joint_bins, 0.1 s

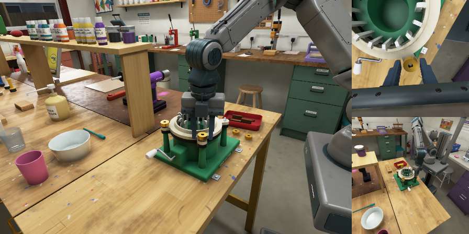R joints 33 39 72 114 -43 61 -44, 472 154 1000, 0 0 -100, -97 -23 0, 36. Torso joints 532. Camera 316 643 1312, 39 -80 -44, -91 -42 -4

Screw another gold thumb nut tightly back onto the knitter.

130 135 135 129 121 134 90 84 128
